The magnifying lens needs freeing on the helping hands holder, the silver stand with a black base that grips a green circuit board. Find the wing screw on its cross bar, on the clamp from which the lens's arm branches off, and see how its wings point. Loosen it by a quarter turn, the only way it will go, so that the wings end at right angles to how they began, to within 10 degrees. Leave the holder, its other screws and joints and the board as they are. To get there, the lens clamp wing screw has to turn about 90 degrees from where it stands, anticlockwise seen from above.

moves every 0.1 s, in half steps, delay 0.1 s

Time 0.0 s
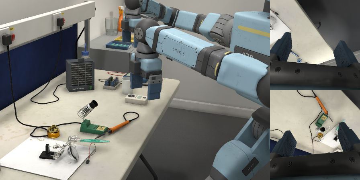C520 R500596653500600500547500412094e550578735 L510601519500600500547500412094e582570451

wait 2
R499500502500502500500
R497502501498504499500
R495504502498508499500
R493506505497512501500
R490506506496514500500
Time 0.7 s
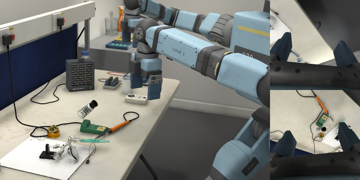C520 R499596654500600499543499410094e550578735 L510601519500600500547500412094e582570451

R490508506496516500500
R488510507496520500500e506514501
R485512508494522499500e504520500
R483512507493524497500e503520499
R483516507493528497500e504518500
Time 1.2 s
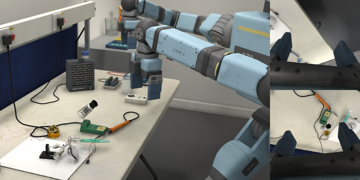C520 R496599656500600494526494403094e552582736 L510601519500600500547500412094e582570451

R480518508492530498500e508520502
R480522508490532497500e505524498
R477522507491534496500e504526500
R476524504491534496500e502528496
R475528501489536495500e504532497
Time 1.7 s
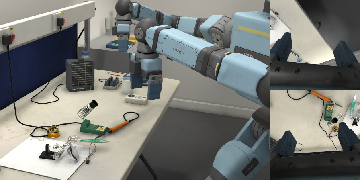C520 R490605658501599485495485401094e553588736 L510601519500600500547500412094e582570451

R474532499488538492500e502534496
R473534496488538492500e499538493
R472534493488538492500e494536488
R470536488489538490500e491536487
R471538482488538488500e486538482
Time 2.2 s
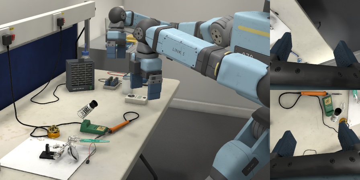C520 R482614656501597474458477412094e553597734 L510601519500600500547500412094e582570451

R469538476488538488500e486538482
R469540472488538488500e484540479
R468538465488538488500e479540474
R469538459491536487500e474536472
R467536453492534485500e469534467
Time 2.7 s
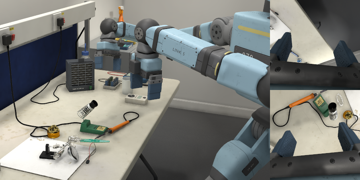C520 R474625648502593463427476436094e548607728 L510601519500600500547500412094e582570451

R467534449492534485500e467528467
R469532443491534487500e467524467
R471530440493532486500e464522463
R470526437495530487500e461516461
R470522433495528487500e459510461
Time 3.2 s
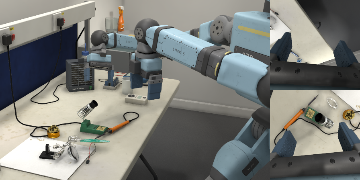C520 R465634633502590457408485464094e538615719 L510601519500600500547500412094e582570451

R473520432497528488500e460508459
R473516432499528488500e458502458
R473512432498526490500e457496460
R475508432498524490500e458494458
R477504436500522491500e460490459
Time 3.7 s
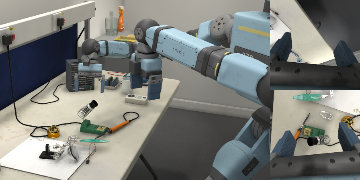C520 R457638614501589455401496489094e526616707 L510601519500600500547500412094e582570451

R479502437501522494500e460484459
R477500440503522495500e463482462
R478498443503520495500e463478462
R480496448504520497500e466476464
R480492453503520499500e470476466
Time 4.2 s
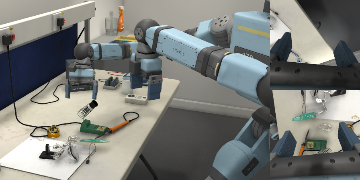C520 R451639597498590457401503510094e515612695 L510601519500600500547500412094e582570451

R480490457503518499500e473474469
R481492460503516499500e474476470
R483492465504516500500e477474474
R485490471504514502500e478472476
R484488473502512501500e482474478
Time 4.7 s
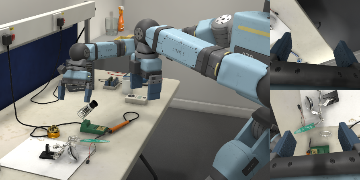C520 R446636586492592461404503527094e507605686 L510601519500600500547500412094e582570451

R486490478502512501500e484476482
R487490481502512501500e487478485
R490492484501510503500e489482486
R491492487501506503500e491486487
R493494492502506501500e494488490
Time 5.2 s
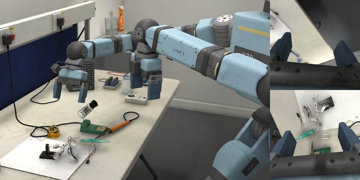C520 R442634580486592463407501536094e503599681 L510601519500600500547500412094e582570451

R494496495e495490493
hold
R499500497500502500500
hold
hold
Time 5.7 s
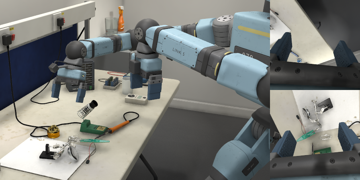C520 R441633579485592464408500539094e502597680 L510601519500600500547500412094e582570451

R500502500500500500495
R502514501
R502530501500500500484
R500550500
R498566499500500500487
R499576497
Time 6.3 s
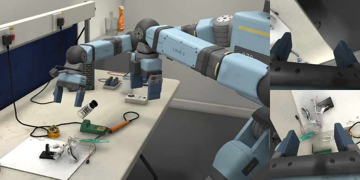C520 R441639579485592464408500539078e502599680 L510601519500600500547500412094e582570451

R500578496500502500495
R500578496
R498576495
R497568492
R498558490
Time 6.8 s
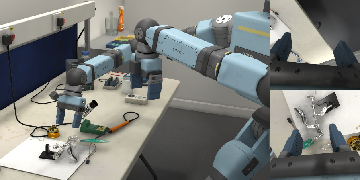C520 R441661578485592465408501540060e504607677 L510601519500600500547500412094e582570451

R496540494
R498524495
R499510497
hold
hold
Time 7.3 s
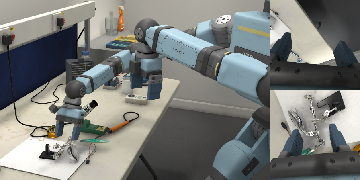C520 R440671576485592465408501540060e504612673 L510601519500600500547500412094e582570451

R500506500500500500460
R498512499500500500460
R499514497500500500461
R499510497
R499508497
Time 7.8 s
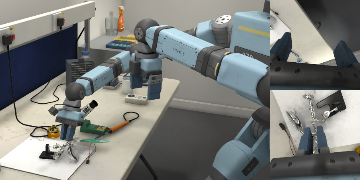C520 R440673576485592465408501540013e504612673 L510601519500600500547500412094e582570451

R499506497
hold
R500502500
R500502500500500500487
hold
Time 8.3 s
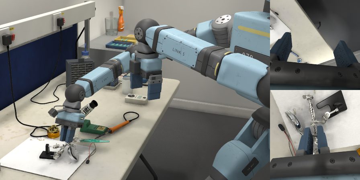C520 R440674576485592465408500540013e504613672 L510601519500600500547500412094e582570451

hold
hold
R500500500501498503500
R501500498503490504500
R503500499502480505500
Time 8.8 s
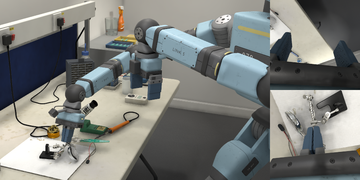C520 R440674575485592465408499539001e504613672 L510601519500600500547500412094e582570451

R504500497503472508500
R505500498505468509500
R505500498505464509500
R504500500504464511500
R504500500505464509500
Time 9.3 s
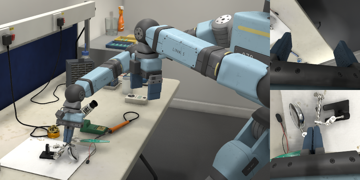C520 R441674575488593464401491510001e504613672 L510601519500600500547500412094e582570451

R504500500505464509500
R504500500505464509500
R504500500505464507500
R504500500505462507500
R504500502505462509500
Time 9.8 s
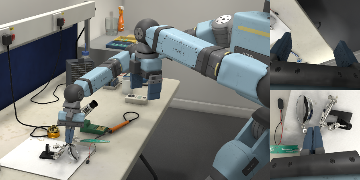C520 R443675575493594465405483475001e503612671 L510601519500600500547500412094e582570451

R505500503506464510500
R505502503507464508500
R505502503505464507500
R504500502505464507500
R504500502506464510500
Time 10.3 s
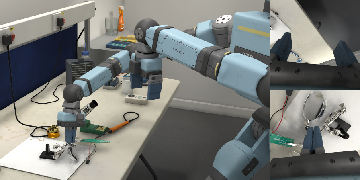C520 R444675576497595469421478442001e503611670 L510601519500600500547500412094e582570451

R503502504506464510500
R503502504506464510500
R503502504506466510500
R503502504506466510500e496488498
R503502504506466510500
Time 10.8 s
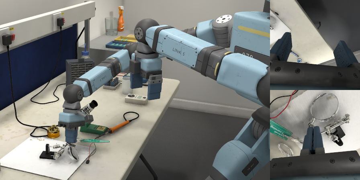C520 R445675577497596474448476418001e502610669 L510601519500600500547500412094e582570451

R503502504505474507500
R501500503503482504500
R501500503
R502500501502498501500
hold
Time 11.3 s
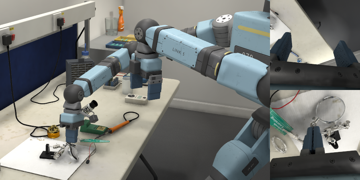C520 R445675577497597475465476410001e502608669 L510601519500600500547500412094e582570451

hold
R499500502500500500510
R499500502500500500506
hold
R500496500
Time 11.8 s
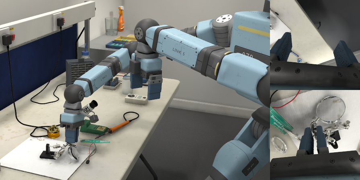C520 R445675577496597476465476410008e502608669 L510601519500600500547500412094e582570451

R500492500
R503484504
R503474508500500500531
R504460511
R505446509501500498540
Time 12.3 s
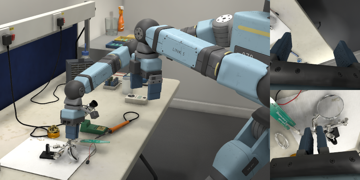C520 R445671579496597476465476410022e502606671 L510601519500600500547500412094e582570451

R505434509501500498537
R503428508500500500540
R502440505500500500523
R501458503
R500480500
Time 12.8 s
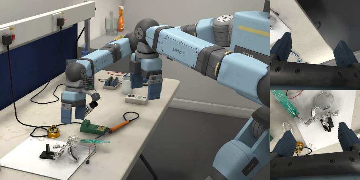C520 R446654581497597476465477409094e501600676 L510601519500600500547500412094e582570451

hold
hold
hold
hold
hold
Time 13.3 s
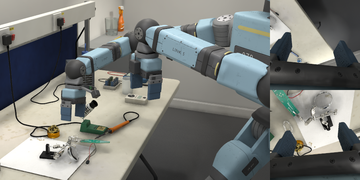C520 R446652581497597476465477409094e501599676 L510601519500600500547500412094e582570451

hold
hold
hold
hold
hold
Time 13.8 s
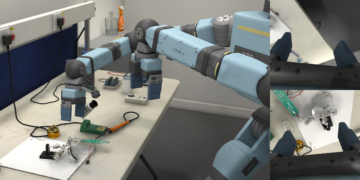C520 R446652581497597476465477409094e501599676 L510601519500600500547500412094e582570451

done
